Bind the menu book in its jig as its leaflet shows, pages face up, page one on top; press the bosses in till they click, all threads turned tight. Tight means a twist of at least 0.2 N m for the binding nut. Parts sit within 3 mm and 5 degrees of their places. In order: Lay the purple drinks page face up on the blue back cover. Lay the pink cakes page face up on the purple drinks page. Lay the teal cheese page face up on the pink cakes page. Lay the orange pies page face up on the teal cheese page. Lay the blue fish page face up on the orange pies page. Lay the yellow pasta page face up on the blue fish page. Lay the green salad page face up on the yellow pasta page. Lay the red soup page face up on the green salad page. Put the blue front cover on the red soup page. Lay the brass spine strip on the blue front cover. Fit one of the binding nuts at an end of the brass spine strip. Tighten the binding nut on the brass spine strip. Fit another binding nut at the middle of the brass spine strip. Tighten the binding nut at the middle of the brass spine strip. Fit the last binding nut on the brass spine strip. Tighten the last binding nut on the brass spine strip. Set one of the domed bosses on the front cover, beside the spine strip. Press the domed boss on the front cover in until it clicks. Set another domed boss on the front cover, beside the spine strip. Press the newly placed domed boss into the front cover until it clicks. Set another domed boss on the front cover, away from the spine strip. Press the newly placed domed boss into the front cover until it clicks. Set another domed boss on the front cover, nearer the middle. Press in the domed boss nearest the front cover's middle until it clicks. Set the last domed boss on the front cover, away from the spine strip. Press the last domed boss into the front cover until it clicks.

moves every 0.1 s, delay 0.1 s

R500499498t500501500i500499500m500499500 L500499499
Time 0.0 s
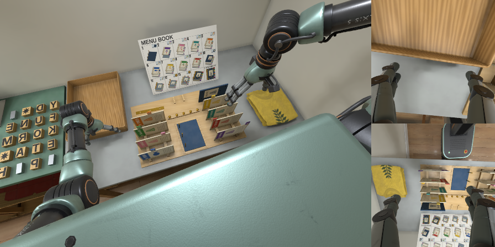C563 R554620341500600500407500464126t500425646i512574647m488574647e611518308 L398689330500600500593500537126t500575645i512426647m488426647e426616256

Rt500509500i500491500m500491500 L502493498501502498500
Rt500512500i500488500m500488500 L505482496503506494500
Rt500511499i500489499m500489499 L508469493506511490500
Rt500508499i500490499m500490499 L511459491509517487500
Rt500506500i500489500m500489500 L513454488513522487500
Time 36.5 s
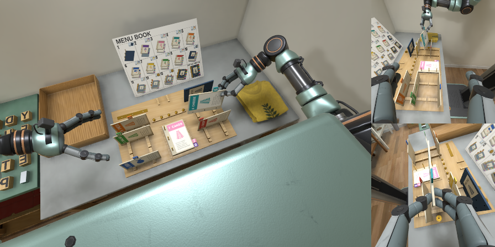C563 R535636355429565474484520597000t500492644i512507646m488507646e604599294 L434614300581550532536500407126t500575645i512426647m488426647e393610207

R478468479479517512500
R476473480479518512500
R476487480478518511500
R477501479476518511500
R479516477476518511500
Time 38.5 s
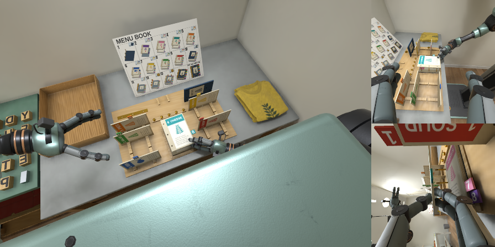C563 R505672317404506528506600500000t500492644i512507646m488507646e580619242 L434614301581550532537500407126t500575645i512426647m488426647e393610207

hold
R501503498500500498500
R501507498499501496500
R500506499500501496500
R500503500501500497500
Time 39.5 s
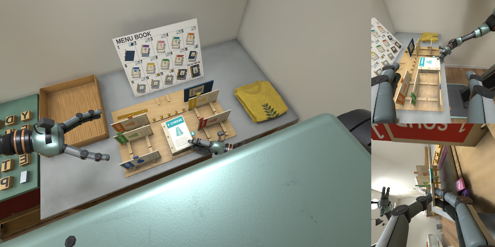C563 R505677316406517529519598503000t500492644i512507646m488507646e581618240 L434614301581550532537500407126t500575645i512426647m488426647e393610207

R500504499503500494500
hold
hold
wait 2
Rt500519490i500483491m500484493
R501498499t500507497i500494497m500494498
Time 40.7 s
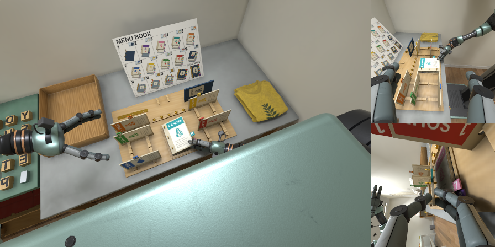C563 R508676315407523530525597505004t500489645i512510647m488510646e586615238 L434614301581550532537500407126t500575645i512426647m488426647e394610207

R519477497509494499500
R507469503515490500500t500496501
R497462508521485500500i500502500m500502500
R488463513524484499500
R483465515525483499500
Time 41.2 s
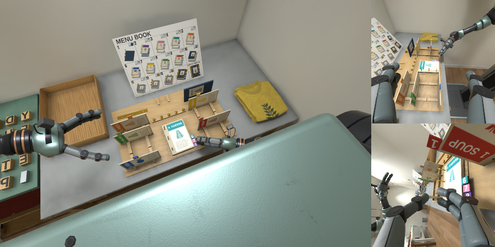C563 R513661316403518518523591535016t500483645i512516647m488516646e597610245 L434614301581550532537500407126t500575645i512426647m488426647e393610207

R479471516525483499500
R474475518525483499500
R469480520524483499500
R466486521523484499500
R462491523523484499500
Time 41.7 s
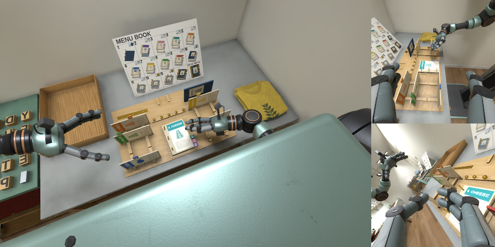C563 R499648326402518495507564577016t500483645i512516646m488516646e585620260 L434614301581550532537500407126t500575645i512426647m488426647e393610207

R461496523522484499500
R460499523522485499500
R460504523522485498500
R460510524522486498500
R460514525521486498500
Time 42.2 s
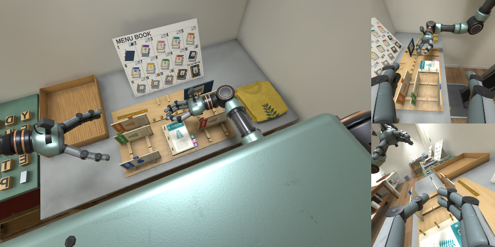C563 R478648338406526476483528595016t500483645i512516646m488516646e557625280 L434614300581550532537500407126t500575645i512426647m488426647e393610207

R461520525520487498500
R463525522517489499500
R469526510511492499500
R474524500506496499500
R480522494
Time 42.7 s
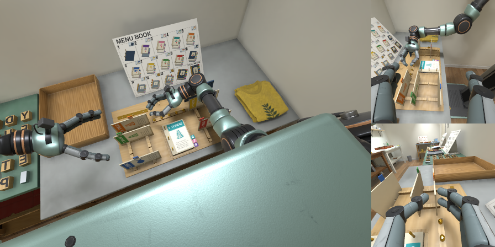C563 R458661348413535466464501593016t500483645i512516646m488516646e537618297 L434614300581550532537500407126t500575645i512426647m488426647e394610206

R484518492
R492509495
hold
R501500500
hold
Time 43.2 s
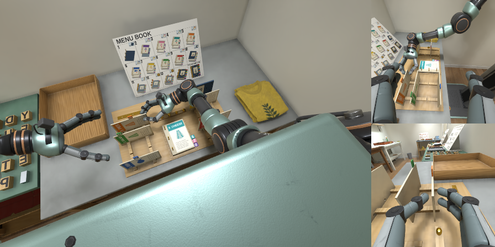C563 R452667346413536466464500593016t500483645i512516646m488516646e533617298 L434614300581550532537500407126t500575645i512426647m488426647e394610206

hold
hold
hold
R502499498501500500500t500505500i500495500m500496500
hold
Rt500505500i500495500m500495500
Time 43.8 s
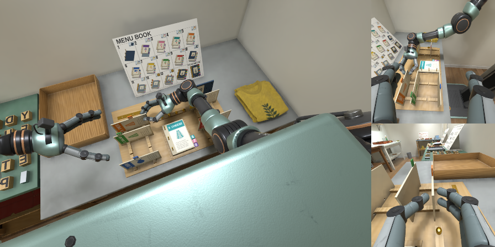C563 R453667346413537467464500593010t500486645i512513647m488514646e534617297 L434614300581550532537500407126t500575645i512426647m488426647e394610206

Rt500505500i500495500m500495500
Rt500505500i500495500m500495500
Rt500505500i500495500m500495500
Rt500499500i500499500m500495500
Rt500506497i500495498m500496498
Rt500517491i500487494m500488494
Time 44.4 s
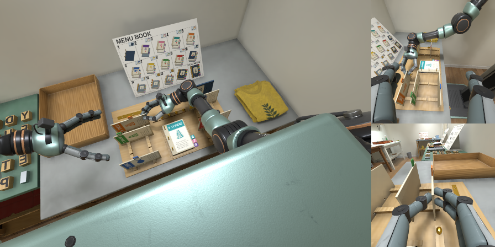C563 R453667346413537467464500593001t500490646i512508647m488508647e534617297 L434614300581550532537500407126t500575645i512426647m488426647e394610206

Rt500527484i500480490m500481490
Rt500528483i500479489m500480489
Ri500478488m500479488
hold
Rm500479489
R501498499
R504493501
R509487502
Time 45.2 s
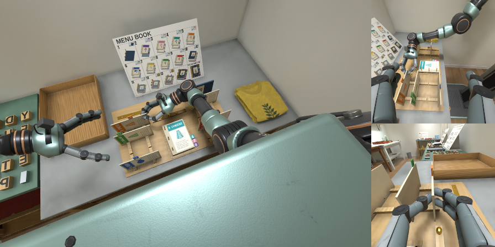C563 R453666346413537467464499593000t500493645i512507646m488507646e534617297 L434614300581550532537500407126t500575645i512426647m488426647e394610206

R515478504
R518470505499500501500
R521463501494503503500
R522460497489507506500
R522460490485511509500
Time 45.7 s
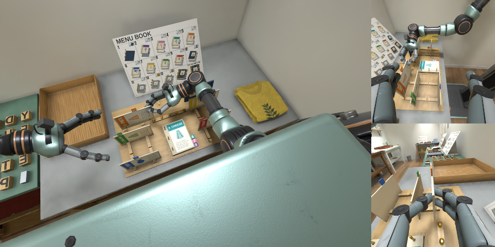C563 R462650347410531469469506595000t500493645i512507646m488507646e543621291 L434614300581550532536500407126t500575645i512426647m488426647e394610206

R520463486481513511500
R520467483479514513500
R521471483478515513500
R522478482476516513500
R522486481476517513500
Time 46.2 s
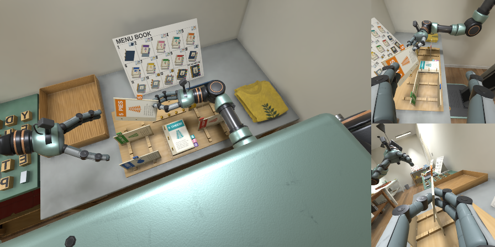C563 R472633340401503488490537592000t500493645i512507646m488507646e559626273 L434614300581550532536500407126t500575645i512426647m488426647e393610207

R523498480475518513500
R523508480475517512500
R522519481476516510500
R521528482477516509500
R521532482479515508500
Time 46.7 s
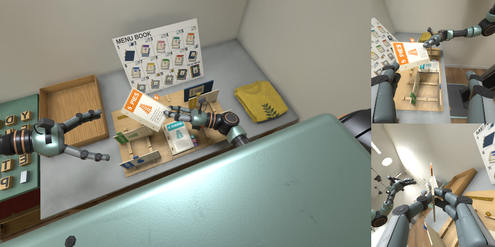C563 R484639331404486522504573568000t500493645i512507646m488507646e569624247 L434614301581550532537500407126t500575645i512426647m488426647e393610207

R521532481479515508500
R521530481478516507500
R522529480478517506500
R522528480479517506500
R522527480479517506500
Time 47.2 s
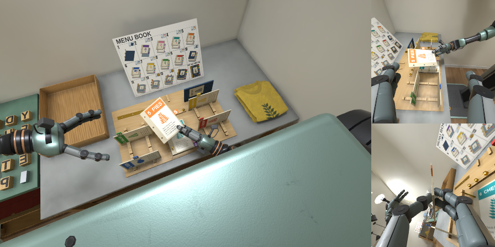C563 R496656322417489555509595531000t500493645i512507646m488507646e568617228 L434614301581550532537500407126t500575645i512426647m488426647e394611207

R522526480479517505500
R520526482480516504500
R514526488486512503500
R508525493493507502500
R503516498498502500500
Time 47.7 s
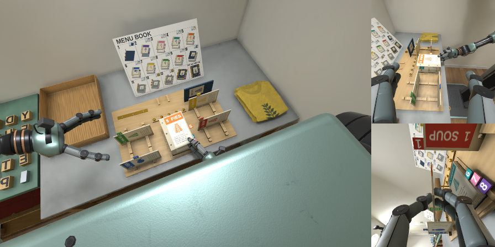C563 R505670315433503574506600501000t500493645i512507646m488507646e565612219 L434614301581550532537500407126t500575645i512426647m488426647e394610208

R501507500
hold
hold
hold
R501503500499500501500
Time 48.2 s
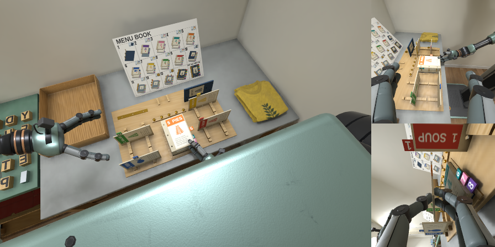C563 R505672314433504574506600501000t500493645i512507646m488507646e565613220 L434614301581550532537500407126t500575645i512426647m488426647e394610207

R501506501
R501506501500500500500
R500504500501500498500
R500503500502500497500
R500502500502500496500
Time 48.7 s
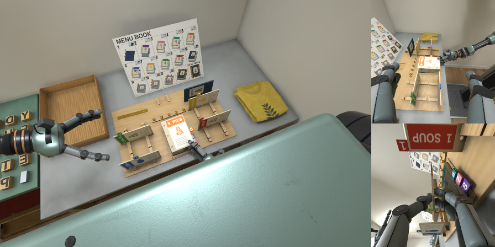C563 R505675315433505574508600501000t500493645i512507646m488507646e564614221 L434614301581550532537500407126t500575645i512426647m488426647e394610207

R500502499502500495500
R500502499502500494500
R500502499503500493500
R500501500503500494500
R500500500502500496500
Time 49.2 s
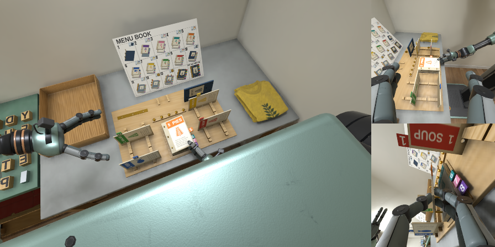C563 R504677315434509574519598505000t500493645i512507646m488507646e564614220 L434614301581550532537500407126t500575645i512426647m488426647e394610207

R501500499
R501500499
hold
hold
hold
R501500500
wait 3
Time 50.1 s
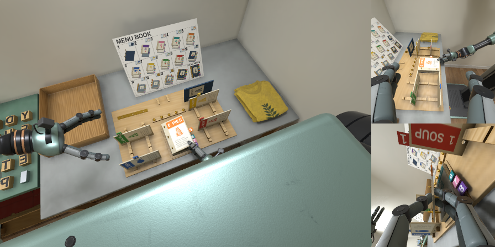C563 R504677315434510574521598506000t500493645i512507646m488507646e564614220 L434614301581550532537500407126t500575645i512426647m488426647e394610207

R501499500t500514493i500488495m500489495
R501498500t500501500i500499500m500499500
R501497500t500499500i500501500m500501500
R503496498t500498500i500502500m500502500
R509496491t500497499i500503499m500504499
R515496483t500493499i500507499m500507499
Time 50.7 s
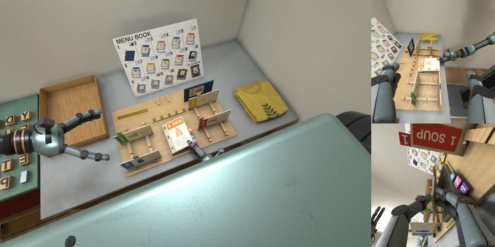C563 R505676314434510574521598506003t500490646i512510647m488510647e565613219 L434614301581550532537500407126t500575645i512426647m488426647e394610207

R517495476502498499500t500493500m500506500
R515493474506494498500i500504500
R506489478513488495500
R497486484519482493500
R490484492522479491500
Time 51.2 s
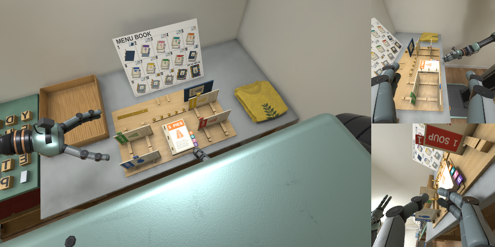C563 R510672303425504566525594522016t500483645i512516646m488516646e573609217 L434614301581550532537500407126t500575645i512426647m488426647e393611208

R487485500522478491500
R486486505523477491500
R485487509523478490500
R484487511522479490500
R482488511522478491500
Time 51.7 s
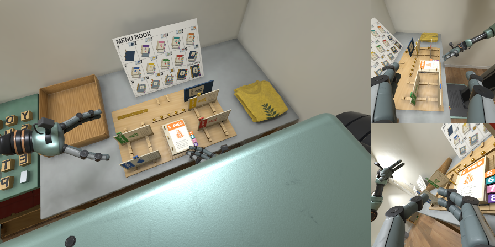C563 R502664303405499532522571567017t500483645i512516646m488516646e579614229 L434614301581550532537500407126t500575645i512426647m488426647e393610207

R481489509522478491500
R480490509523478490500
R479492507522479490500
R477493505522479491500
R475494502522478491500
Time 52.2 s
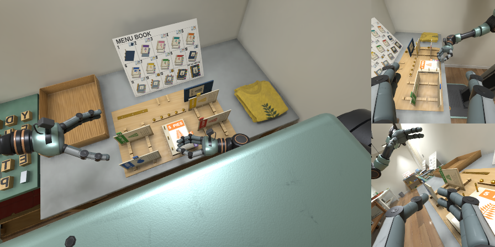C563 R491660307401512494498535594017t500483645i512516646m488516646e575621244 L434614301581550532537500407126t500575645i512426647m488426647e393610207

R475496501521479490500
R473498499521480490500
R473501497519482492500
R475508494512488495500
R478516492506494497500
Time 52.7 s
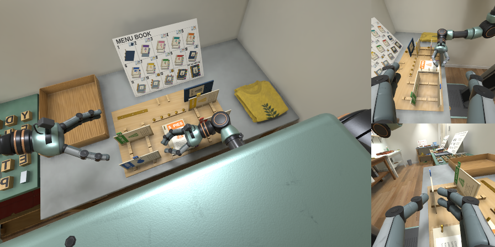C563 R477660306412534468467502594017t500483645i512516646m488516646e556626252 L434614301581550532537500407126t500575645i512426647m488426647e394610207

R483518492
R486515493
R492509496
hold
hold
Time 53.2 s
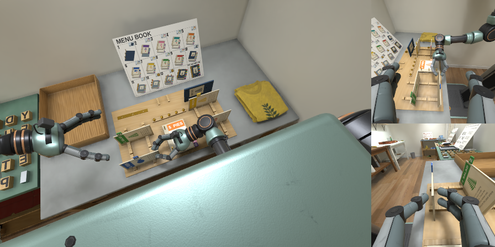C563 R469667303413537467464500593017t500483645i512516646m488516646e548626251 L434614301581550532537500407126t500575645i512426647m488426647e394610207

hold
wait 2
R501499498t500505500i500496500m500496500
hold
R501500499499500501500t500505500i500495500m500496500
Rt500505500i500495500m500496500
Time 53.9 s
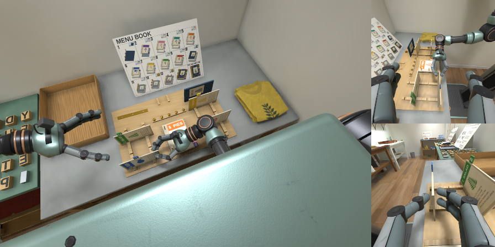C563 R469667303413537467464500593009t500487645i512513646m488513646e548626251 L434614301581550532537500407126t500575645i512426647m488426647e394610207

Rt500505500i500495500m500496500
Rt500505500i500495500m500496500
R501499499t500500501i500495500m500496500
Rt500505498i500496499m500497499
Rt500516491i500489494m500489495
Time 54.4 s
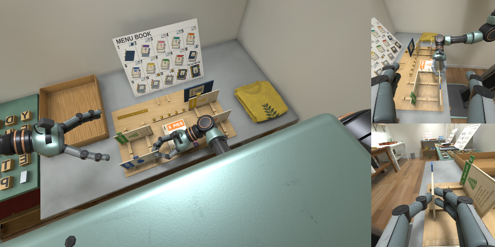C563 R469667303413536466464500593001t500490646i512508647m488509647e549626251 L434614301581550532537500407126t500575645i512426647m488426647e394610207

Rt500526484i500482490m500482491
Rt500528482i500479488m500480489
Rt500527483m500480489
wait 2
R505493501
R509486502
R515477504
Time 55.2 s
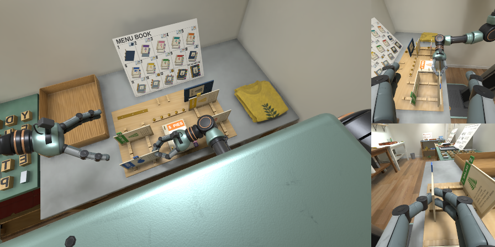C563 R470666303413536467464500593000t500493645i512507646m488508646e550626251 L434614301581550532537500407126t500575645i512426647m488426647e394610207

R520471506499501501500
R525472508492506503500
R528477508484512507500
R527483507479517510500
R525489506476520511500
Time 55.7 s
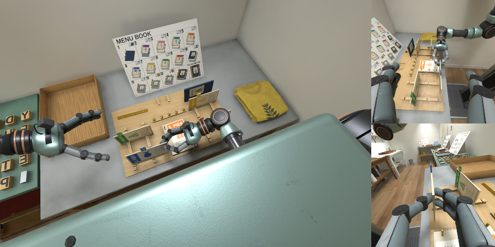C563 R482653307407526473475513596000t500493644i512507646m488508646e568624250 L434614300581550532537500407126t500575645i512426647m488426647e394610207

R522492505474522512500
R520493504473523512500
R518494503473522512500
R517497502473522512500
R515503502474522512500
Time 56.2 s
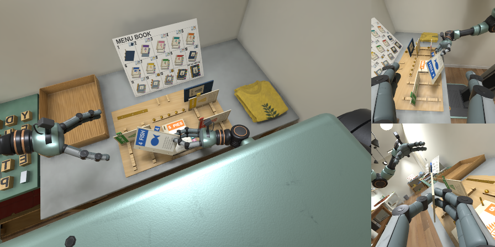C563 R492648311400500506505556583000t500493644i512507646m488508646e580618238 L434614301581550532537500407126t500575645i512426647m488426647e393610207

R514508501474522511500
R513514501474523511500
R512517501474522511500
R512520501474522512500
R511522501475521511500
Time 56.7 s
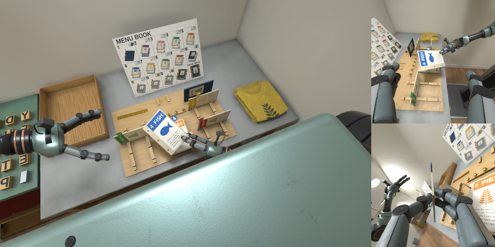C563 R500655313412493548515590541000t500493644i512507646m488508646e574613224 L434614301581550532537500407126t500575645i512426647m488426647e393611207

R510524501476520510500
R509526502478519510500
R507527501485513507500
R504526500491507504500
R502517500
